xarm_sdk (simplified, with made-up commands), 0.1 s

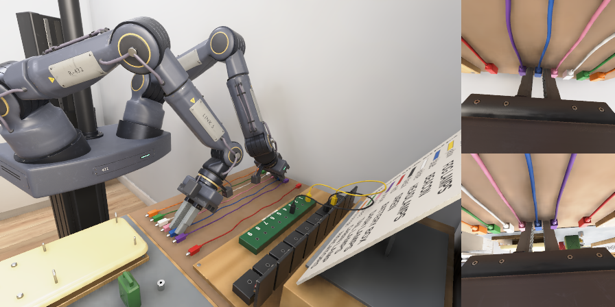R 438 -72 16, -17 -68 -71, 97 -24 0, 16. L 548 367 16, 17 69 -71, -97 24 0, 16. Base. Camera 760 -419 382, -45 83 -34, 86 50 7
right.set_servo_cartesian([438.3, -71.7, 15.6, -179.8, 44.7, 76.2])
right.set_gripper_position(121)
left.set_servo_cartesian([547.9, 367.2, 15.6, -180.0, 44.9, -103.9])
left.set_gripper_position(122)
base.move(0.0, 0.0, 0.0)

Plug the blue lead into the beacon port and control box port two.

right.set_servo_cartesian([438.0, -72.1, 15.0, -179.8, 44.6, 76.2])
right.set_gripper_position(0)
left.set_servo_cartesian([547.7, 367.7, 14.6, -180.0, 44.9, -103.9])
left.set_gripper_position(0)
